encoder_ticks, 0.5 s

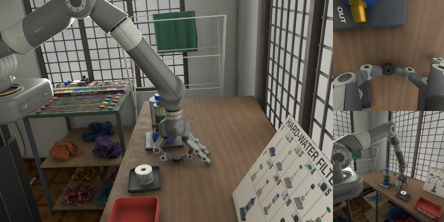R joints -7 57 0 88 -11 40 -12, 657 76 853, -1 0 -100, 99 15 -1, 27, tips 0 -26 157, 30 117 164, 0 24 160, -30 116 164. Torso joints 871. Base. Camera 844 -839 1437, -21 90 -38, 98 19 -8
1969,2702,2052,3049,1922,2508,1917,27,0,-26,157,30,117,164,0,24,160,-30,116,164,871,0,0,2048

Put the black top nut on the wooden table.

1970,2713,2054,3048,1926,2490,1920,23,0,-25,157,30,120,161,0,21,159,-30,120,161,871,0,0,2048
